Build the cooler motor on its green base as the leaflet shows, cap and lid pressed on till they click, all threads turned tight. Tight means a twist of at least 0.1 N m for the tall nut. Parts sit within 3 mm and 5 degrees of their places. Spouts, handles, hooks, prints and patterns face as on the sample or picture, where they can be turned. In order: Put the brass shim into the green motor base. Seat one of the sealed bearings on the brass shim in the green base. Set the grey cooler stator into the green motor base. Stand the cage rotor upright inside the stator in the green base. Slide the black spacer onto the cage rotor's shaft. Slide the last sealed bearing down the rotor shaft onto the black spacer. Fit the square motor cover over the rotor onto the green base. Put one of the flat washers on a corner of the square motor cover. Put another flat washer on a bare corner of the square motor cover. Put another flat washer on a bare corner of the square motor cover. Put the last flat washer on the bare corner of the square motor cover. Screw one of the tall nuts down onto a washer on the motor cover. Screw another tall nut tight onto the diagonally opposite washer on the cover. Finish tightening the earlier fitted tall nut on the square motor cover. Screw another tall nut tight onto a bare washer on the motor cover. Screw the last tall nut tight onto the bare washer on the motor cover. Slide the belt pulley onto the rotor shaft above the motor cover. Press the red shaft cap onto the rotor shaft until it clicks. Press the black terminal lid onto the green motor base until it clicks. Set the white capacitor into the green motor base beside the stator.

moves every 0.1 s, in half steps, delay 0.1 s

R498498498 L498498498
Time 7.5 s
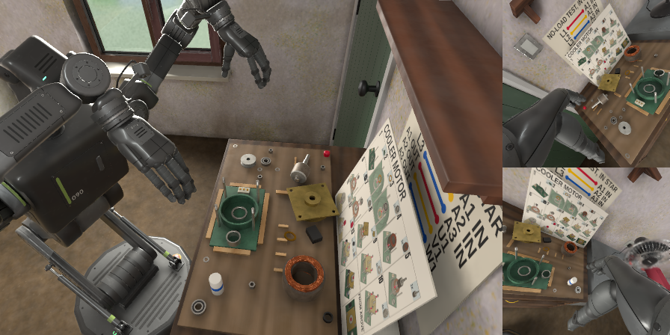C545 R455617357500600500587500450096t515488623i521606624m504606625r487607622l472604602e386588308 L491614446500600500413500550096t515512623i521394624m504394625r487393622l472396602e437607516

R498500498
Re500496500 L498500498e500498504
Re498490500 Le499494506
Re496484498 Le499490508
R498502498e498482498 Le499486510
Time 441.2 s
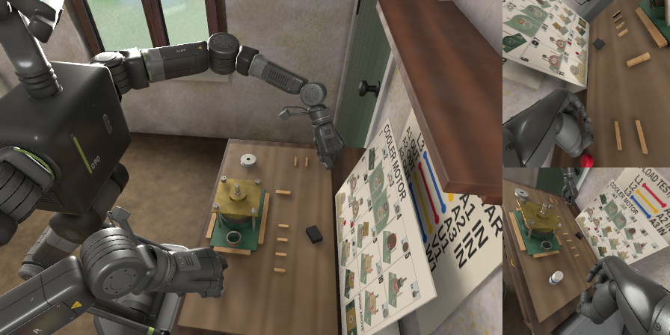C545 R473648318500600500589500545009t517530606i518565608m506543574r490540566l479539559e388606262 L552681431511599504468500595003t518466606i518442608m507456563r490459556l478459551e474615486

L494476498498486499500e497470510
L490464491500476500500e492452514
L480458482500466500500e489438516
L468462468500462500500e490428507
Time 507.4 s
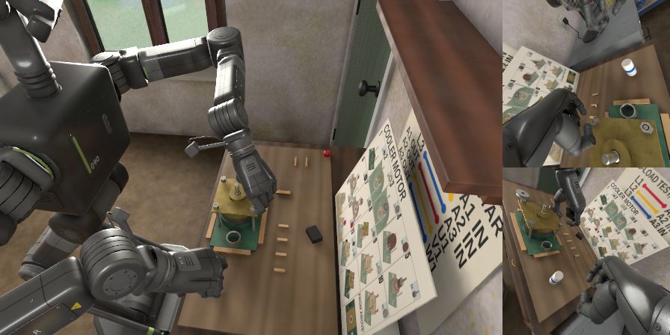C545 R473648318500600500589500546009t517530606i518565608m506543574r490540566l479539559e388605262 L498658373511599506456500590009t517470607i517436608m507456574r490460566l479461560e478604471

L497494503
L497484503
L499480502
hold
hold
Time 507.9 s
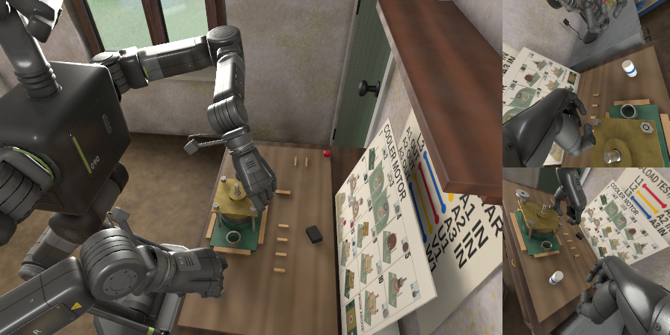C545 R473648318500600500589500546009t517530606i518565608m506543574r490540566l479539559e388605262 L498656373511599506456500590009t517470607i517436608m507456574r490460566l479461560e478603471

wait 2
Lt501503504i500496505m499501504
Lt501514514i498484515m499497521
Lt501528517i502469516m498476542
Lt499533513i505466510m500451546
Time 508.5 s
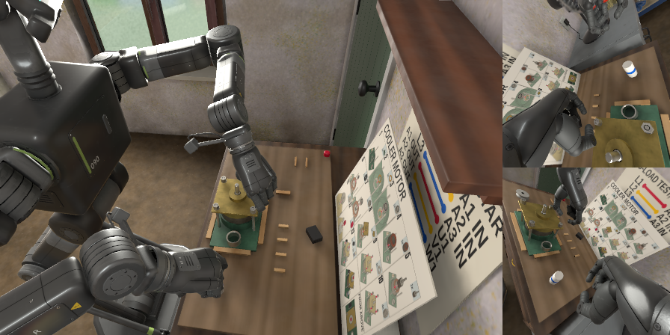C545 R473648318500600500589500546009t517530606i518565608m506543574r490540566l479539559e388605262 L498655373511599506456500590015t518474612i517430615m506457581r490460566l479461560e478603471

Lt499528504i507476502m500442529
Lt497515499i505490499m502462509
Lt498507498i503497499m501480500
Lm501493499
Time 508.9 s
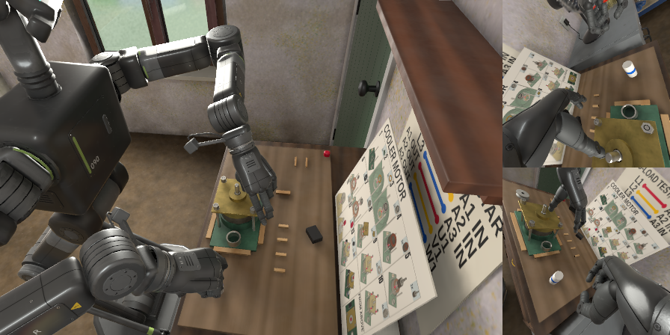C545 R473648318500600500589500546009t517530606i518565608m506543574r490540566l479539559e388605262 L498655373511599506456500590092t517507625i522396625m505406626r490460566l479461560e478603471

hold
hold
hold
L498476514499496502500t499492501i500502500m500504500
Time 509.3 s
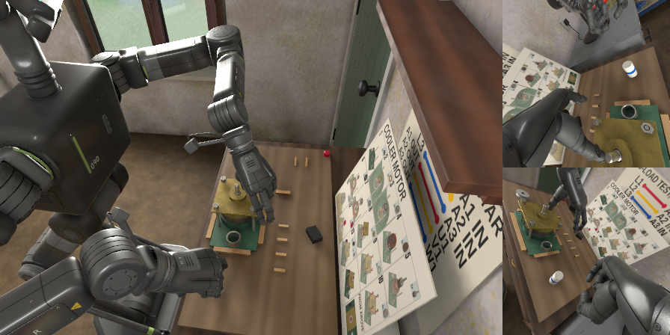C545 R473648318500600500589500546009t517530606i518565608m506543574r490540566l479539559e388605262 L498655373511599506456500590096t516512623i524397625m506394625r490460566l479461560e478603471

L497460532499492502500t499486501i500508500m500509500
L492466569497482503500t500484501i500510500m500512500
L489490601497474503500t500487500m500512500e471490585
L490504620496468505500t500494500i500508499m500512500
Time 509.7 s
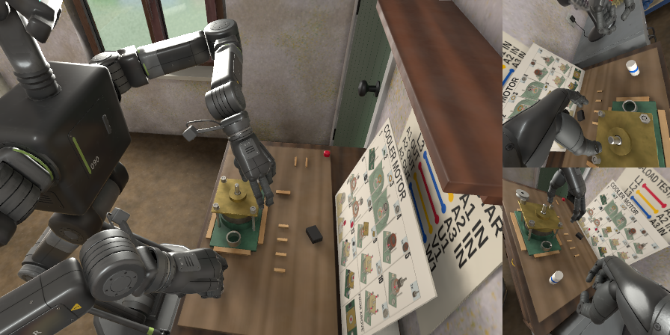C545 R473648318500600500589500546009t517530606i518565608m506543574r490540566l479539559e388605262 L497650378510599506451500587081t515499624i524405626m506402625r490460566l479461560e477600476

L489508624496468505500t500497500i500500499m500503500
L487512621496468505500t501483499i500507500m500506500r500500499l500500499
L488512619496468505500t500497500i500503500m500502500r499500500l501500500
L489512622496468505500i500506500m500505500
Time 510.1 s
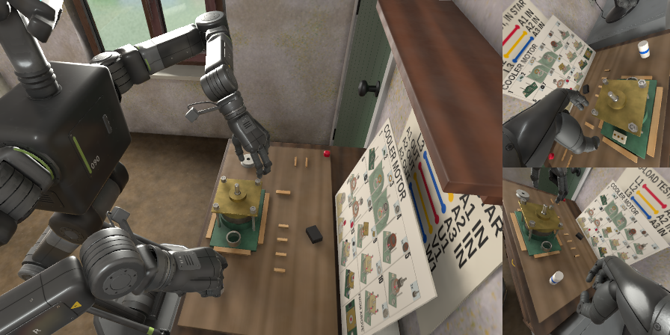C545 R473648318500600500589500546009t517530606i518565608m506543574r490540566l479539559e388605262 L495652402506600504433501574064t515490624i524410625m506411625r490460566l479461559e467602497

L490512620496468505500i500504500m500503500r500500501e422512590
Re500498500 L489524616496470505500e414516585
L489538607497472503500i500501500e416526571
L491564587497478503500e427532556
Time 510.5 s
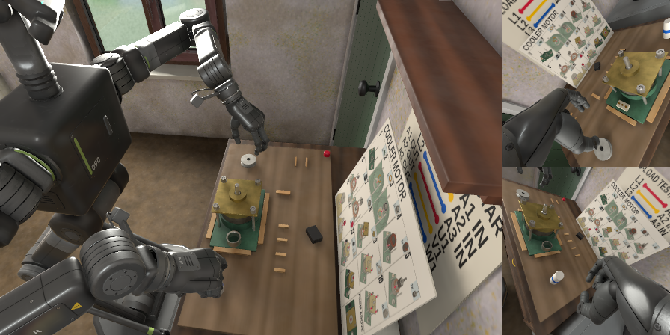C545 R473648318500600500589500546009t517530606i518565608m506543574r490540566l479539559e388606262 L493656428501600501417500556058t515490624i524417625m506416625r490460566l479461560e452606516

L493590567499482504500e447538539
L498586537499490502500e474528517
L500570515
L502538501
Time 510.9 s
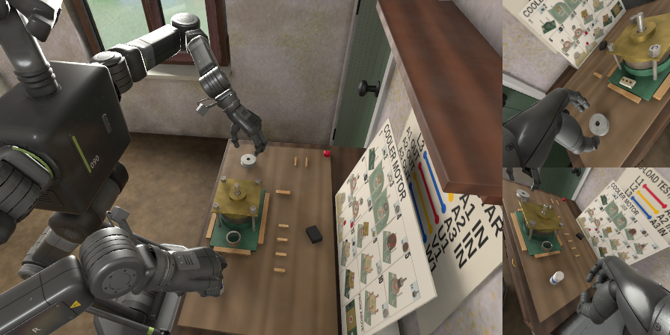C545 R473648318500600500589500546009t517530606i518565608m506543574r490540566l479539559e388605262 L491672440500600500411500547058t515490624i524417625m506416625r490460566l479461560e440612524

L500516500
L500502500
L500500500
hold
L500500500
